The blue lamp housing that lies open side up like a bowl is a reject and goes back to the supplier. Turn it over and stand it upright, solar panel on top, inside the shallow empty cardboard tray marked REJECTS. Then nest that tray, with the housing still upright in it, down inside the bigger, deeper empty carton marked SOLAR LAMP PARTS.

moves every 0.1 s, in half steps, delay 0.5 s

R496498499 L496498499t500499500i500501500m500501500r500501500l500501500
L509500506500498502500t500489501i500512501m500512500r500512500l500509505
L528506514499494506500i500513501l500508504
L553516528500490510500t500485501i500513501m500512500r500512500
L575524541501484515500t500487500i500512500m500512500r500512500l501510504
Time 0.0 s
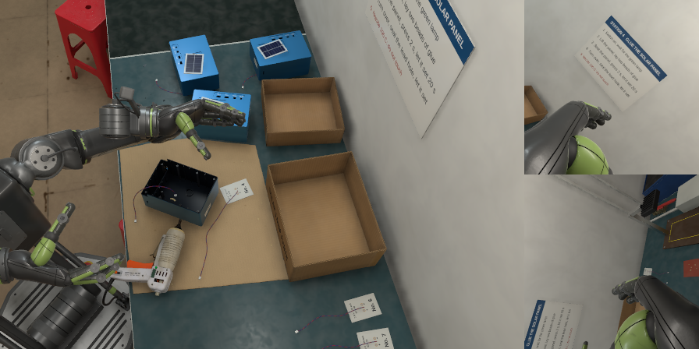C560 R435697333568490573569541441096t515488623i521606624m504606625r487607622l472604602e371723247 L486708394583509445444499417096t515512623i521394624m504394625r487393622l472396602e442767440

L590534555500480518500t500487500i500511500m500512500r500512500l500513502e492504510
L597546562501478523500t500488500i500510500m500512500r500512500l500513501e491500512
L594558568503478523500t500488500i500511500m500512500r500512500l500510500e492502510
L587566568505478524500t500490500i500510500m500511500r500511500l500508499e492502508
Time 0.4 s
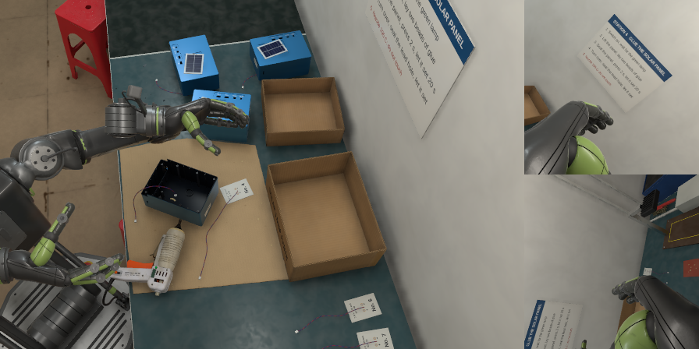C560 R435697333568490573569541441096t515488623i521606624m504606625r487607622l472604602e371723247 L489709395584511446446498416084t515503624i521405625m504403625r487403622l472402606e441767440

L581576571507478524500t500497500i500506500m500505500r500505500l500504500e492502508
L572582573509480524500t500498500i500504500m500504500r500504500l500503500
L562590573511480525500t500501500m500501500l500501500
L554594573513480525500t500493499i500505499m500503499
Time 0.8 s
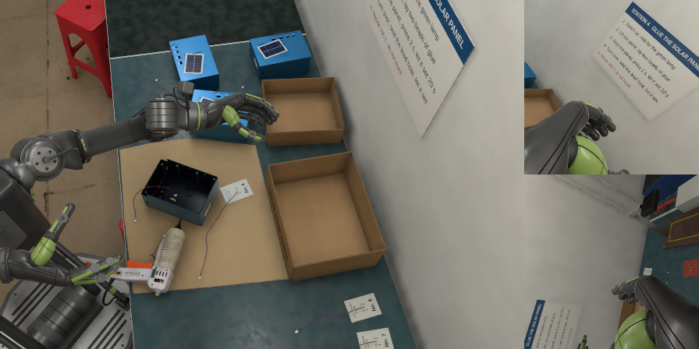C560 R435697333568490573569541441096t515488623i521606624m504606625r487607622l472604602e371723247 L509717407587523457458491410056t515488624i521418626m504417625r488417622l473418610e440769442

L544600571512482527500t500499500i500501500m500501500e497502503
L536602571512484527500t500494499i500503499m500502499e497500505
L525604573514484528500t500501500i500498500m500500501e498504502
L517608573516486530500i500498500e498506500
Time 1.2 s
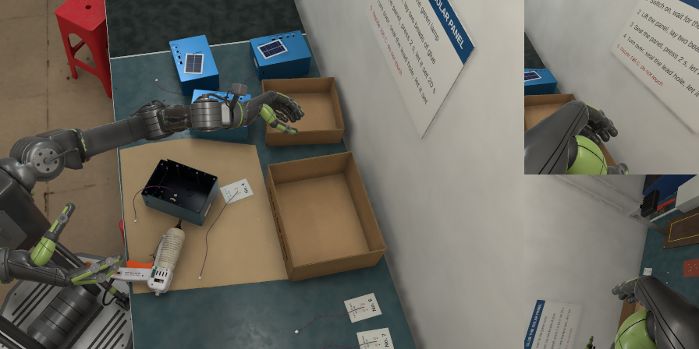C560 R435697333568490573569541441096t515488623i521606624m504606625r487607622l472604602e371723247 L529737425586543474476490403038t515480624i521428626m504427625r488427622l473425609e438769444

L507608571516488530500m500499500e498508498
L500606567514488528500e498508498
L490602563514490528500
L483596560514492528500
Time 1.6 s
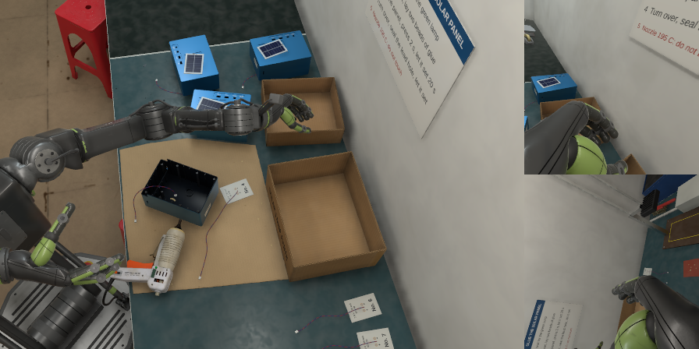C560 R435697333568490573569541441096t515488623i521606624m504606625r487607622l472604602e371723247 L538760441578561489490496401031t515476624i521431625m504429625r488428622l473426609e437770444

L480588555512492527500
L477582550513494525500
L479564540510496519500
L484544527507496514500
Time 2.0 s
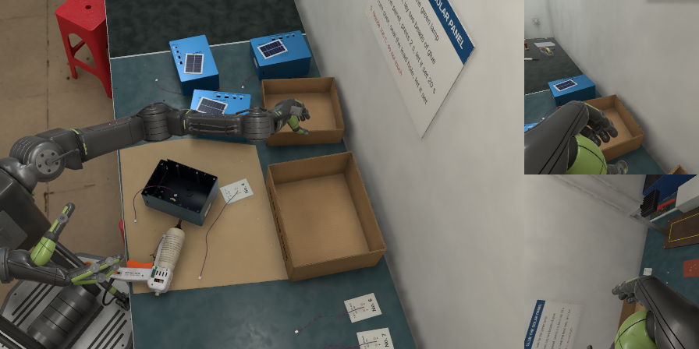C560 R435697333568490573569541441096t515488623i521606624m504606625r487607622l472604602e371723247 L540785457563577503499505400034t515478624i521429625m504429625r488428622l473426609e437772444

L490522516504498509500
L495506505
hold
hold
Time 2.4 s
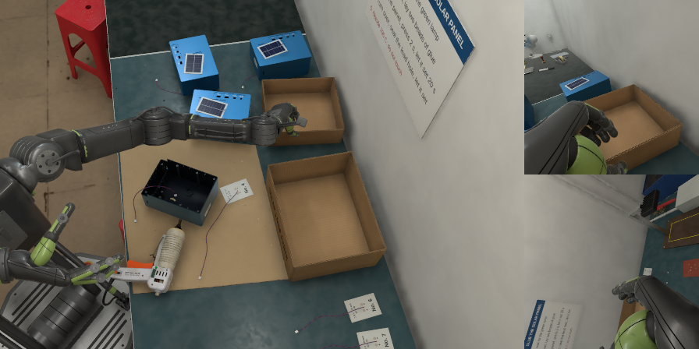C560 R435697333568490573569541441096t515488623i521606624m504606625r487607622l472604602e371723247 L535805469547587514501515401034t515478624i521429625m504428625r488428622l473426609e436774443

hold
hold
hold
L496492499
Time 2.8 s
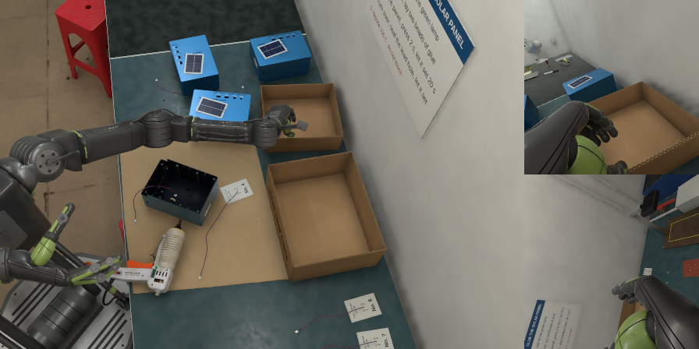C560 R435697333568490573569541441096t515488623i521606624m504606625r487607622l472604602e371723247 L534810472542589516501517402034t515478624i521429625m504428625r488428622l473426609e437775442

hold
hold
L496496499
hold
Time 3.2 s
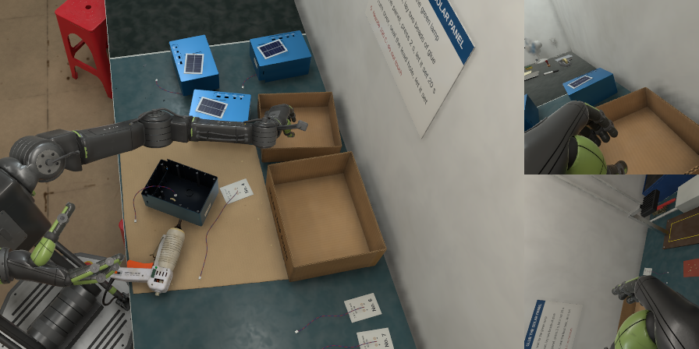C560 R435697333568490573569541441096t515488623i521606624m504606625r487607622l472604602e371723247 L534810472542589516502517402034t515478624i521429625m504428625r488428622l473426609e437775442

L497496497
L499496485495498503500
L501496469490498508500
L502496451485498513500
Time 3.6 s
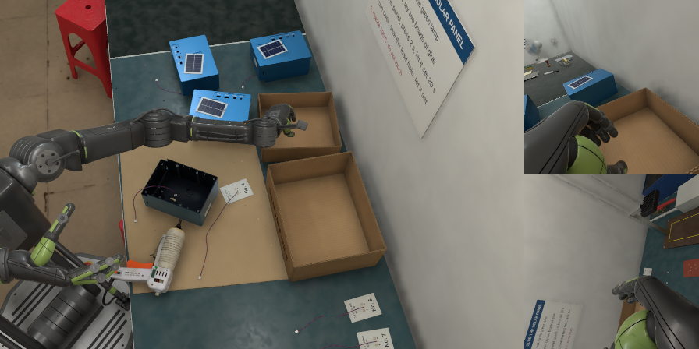C560 R435697333568490573569541441096t515488623i521606624m504606625r487607622l472604602e371723247 L534809472542589516502517402034t515478624i521429625m504428625r488428622l473426609e437775442

L505500442480498516500
L504514452482498515500
L504532470490500510500
L503544486
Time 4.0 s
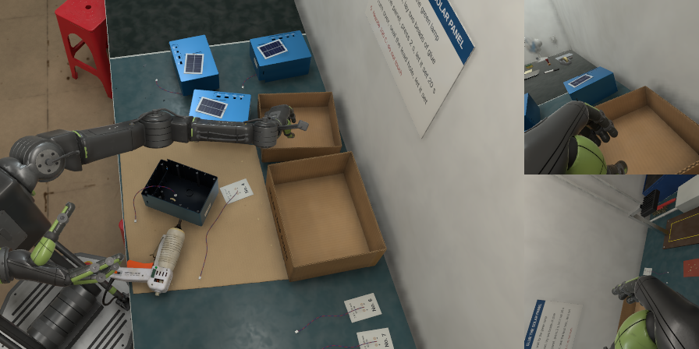C560 R435697333568490573569541441096t515488623i521606624m504606625r487607622l472604602e371723247 L534809470540590514502515401034t515478624i521429625m504428625r488428622l473426609e437775442

L501546496
L498542500500500500500
L498536502
L498530500
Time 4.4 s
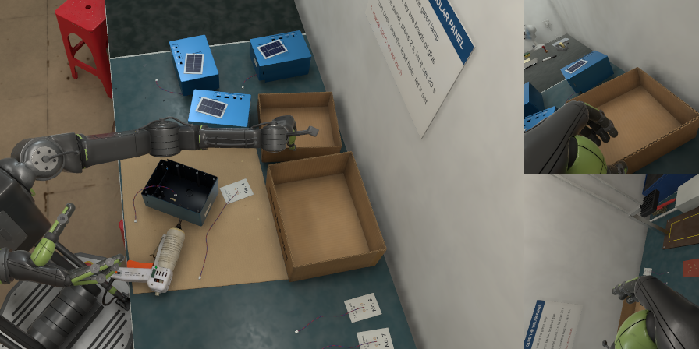C560 R435697332568490573569541441096t515488623i521606624m504606625r487607622l472604602e371723247 L535812460530595504503503400034t515478624i521429625m504428625r488428622l473426609e443774434

L496526499
L496514499
L496504499
hold
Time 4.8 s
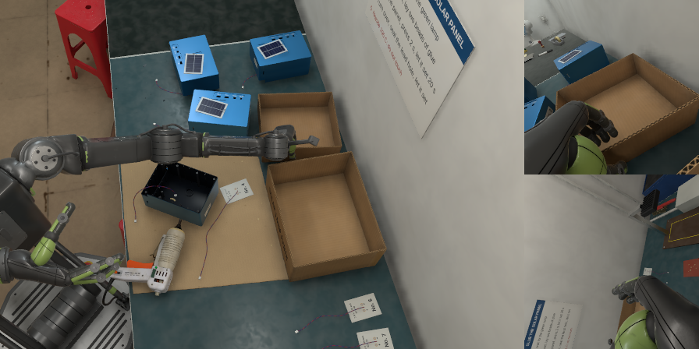C560 R435697333568490573569541441096t515488623i521606624m504606625r487607622l472604602e371723247 L536822459529596502502502400034t515478624i521429625m504428625r488428622l473426609e444776429

hold
Lt500496500i500504500m500504500r500505500l500505500
hold
Li500505500m500504500r500505500l500505500
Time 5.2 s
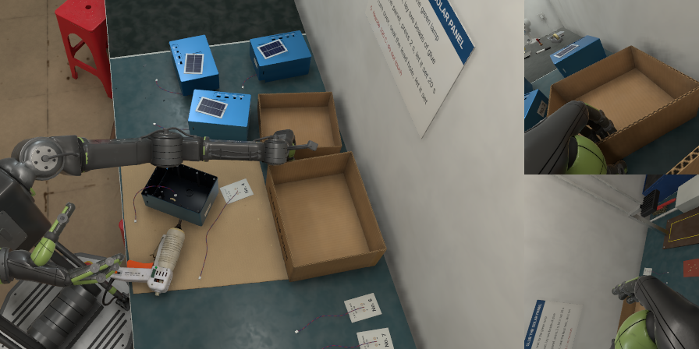C560 R435697333568490573569541441096t515488623i521606624m504606625r487607622l472604602e371723247 L536827459529596502502502400034t515478624i521429625m504428625r488428622l473426609e445777427

Lt500497500i500505500m500504500r500505500l500505500
Lt500497500i500505500m500504500r500505500l500505500
Lt500497500i500505500m500504500r500505500l500505500
Lt500497500i500505500m500504500r500505500l500505500
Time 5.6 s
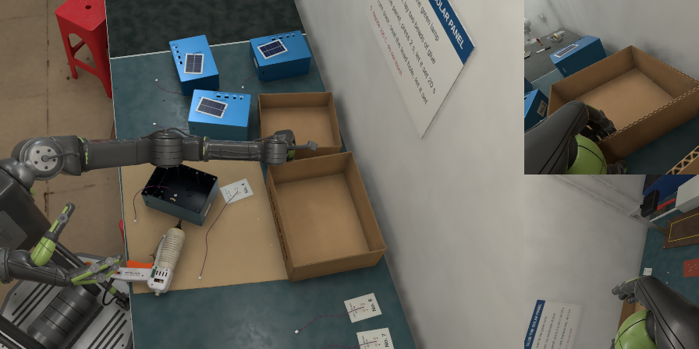C560 R435697333568490573569541441096t515488623i521606624m504606625r487607622l472604602e371723247 L535827459529596503502502400030t515476624i521431625m504430625r488431622l473428609e445777427

Lt500497500i500505500m500504500r500505500l500505500
Lt500496500i500505500m500504500r500505500l500505500
Lt500496500i500505500m500504500r500506500l500505500
Lt500496500i500505500m500504500r500506500l500505500
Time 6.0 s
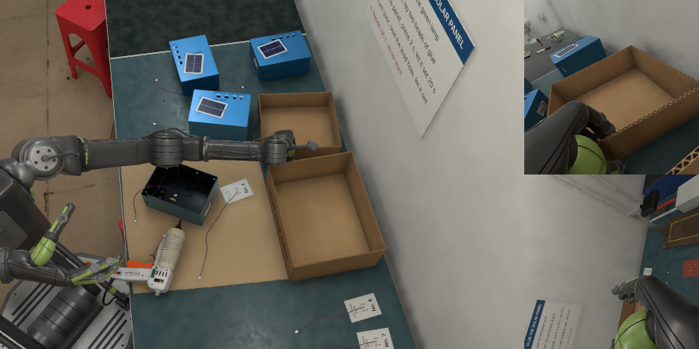C560 R435697333568490573569541441096t515488623i521606624m504606625r487607622l472604602e371723247 L535827459529596503502502400021t515472624i521437625m504435625r488437622l472435609e445777427

Lt499496500i500503500m500504500r500505500l500505500
Lt499496500i500500499m500504500l500504500
Lt500496500m500504500
Lt500496500m500505500
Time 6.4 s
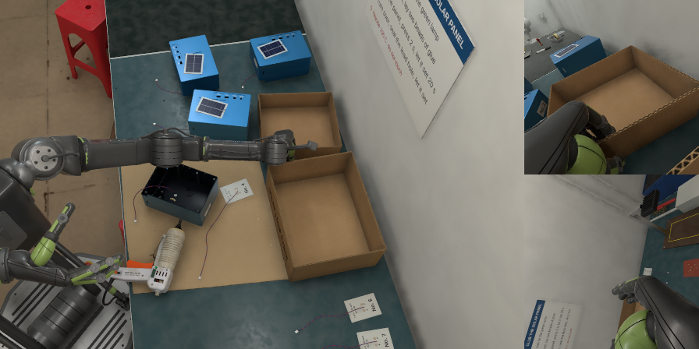C560 R435697333568490573569541441096t515488623i521606624m504606625r487607622l472604602e371723247 L535827459529596503502502400012t516468624i521443626m504440625r488443622l472441609e445777427

Lt500497499i500501500m500500499r500501499l500501500
Lt501487495i499507498m500502498r500503499
Lt503477490i499512495m500504497r501504498
Lt503474488i499514494m500506497
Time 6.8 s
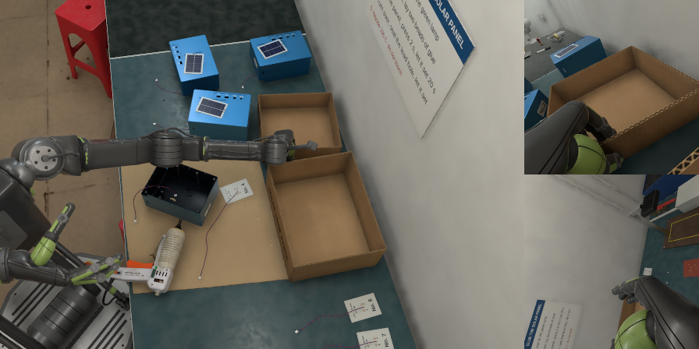C560 R435697333568490573569541441096t515488623i521606624m504606625r487607622l472604602e371723247 L535827459529596503502502400004t515464624i521445625m504445625r487448622l472446609e445777427

Lm500507497r501505498l501501500
Lt503476489
hold
hold
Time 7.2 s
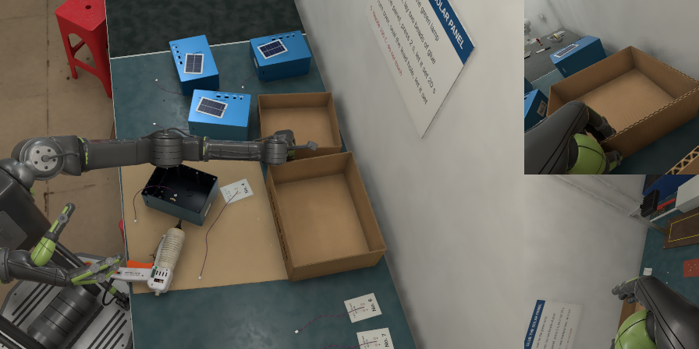C560 R435697333568490573569541441096t515488623i521606624m504606625r487607622l472604602e371723247 L536827459529596502502502400000t515461624i521446625m504446624r487448622l472448609e445777427

L498478500m501505497
L498460502502500500500
L497444503506500499500
L495436503508500500500
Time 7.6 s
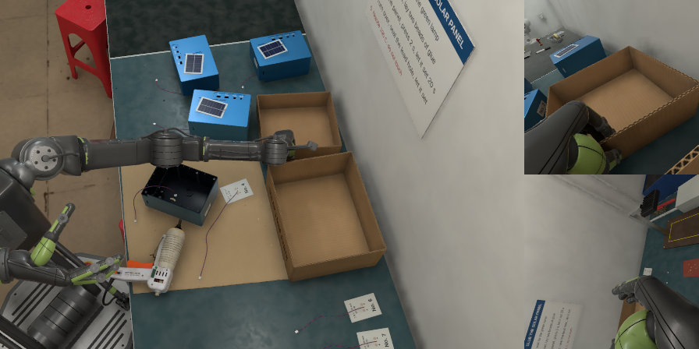C560 R435697333568490573569541441096t515488623i521606624m504606625r487607622l472604602e371723247 L536827459529596503502502400000t515460623i521447625m503447624r487449622l473448609e445777427

L495426505508500500500
L493418505510500500500i499516493e502476517
L493420505512500501500t501478490e505474513
L495428505510500500500e507476508
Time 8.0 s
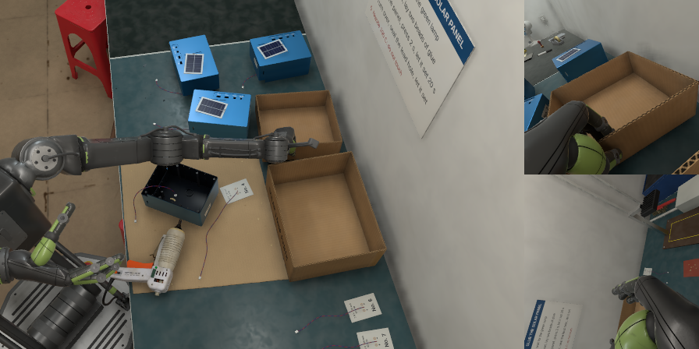C560 R435697333568490573569541441096t515488623i521606624m504606625r487607622l472604602e371723247 L536822459529596504502503400000t515460623i521446625m504447624r488449622l473449609e445776428

L495444503508500502500
L495460503506500501500
L496478501
hold
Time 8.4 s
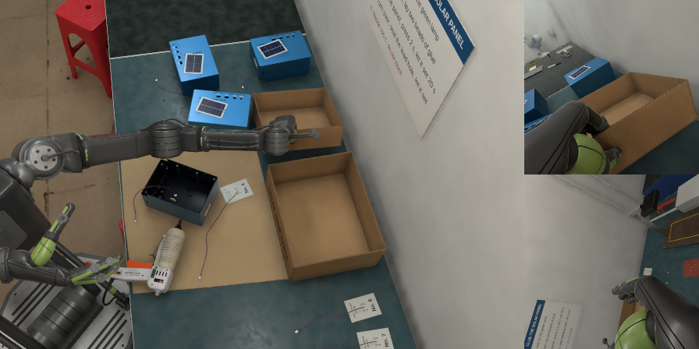C560 R435697333568490573569541441096t515488623i521606624m504606625r487607622l472604602e371723247 L535807460529595510502510401000t516459623i520444625m504447624r488451621l473449609e444773432

Lt500479491i500518492
hold
hold
hold
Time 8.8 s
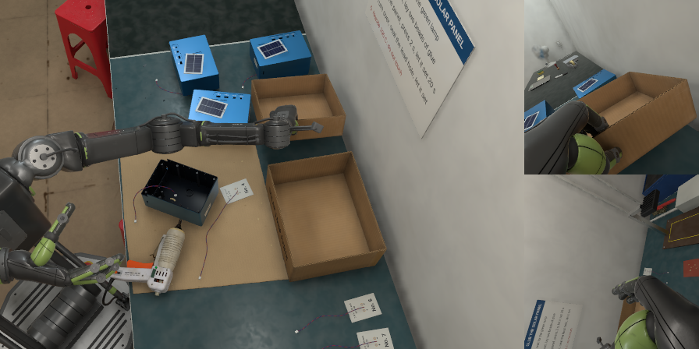C560 R435697333568490573569541441096t515488623i521606624m504606625r487607622l472604602e371723247 L534797462528595515502515401000t516459623i520444625m504447624r488451621l473449609e445769433

L485490503506508499500
L474484507513516499500
L461480512516526500500
L456478515516534500500
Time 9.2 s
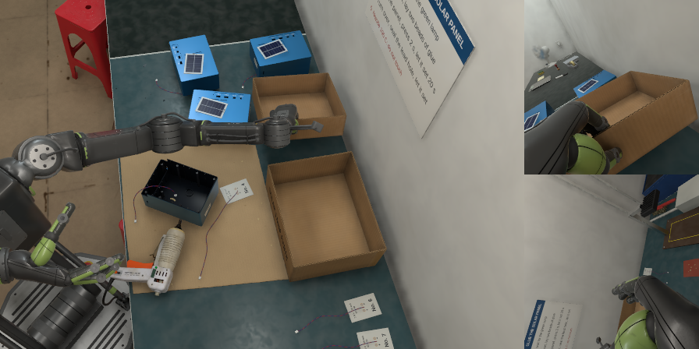C560 R435697333568490573569541441096t515488623i521606624m504606625r487607622l472604602e371723247 L534796462528595515502515401000t516459623i521444625m504447624r488450621l473449609e445769433

L460482514512532501500e439462585
L469490512506524499500
L475496511504522501500
L478498507502522500500e459480538
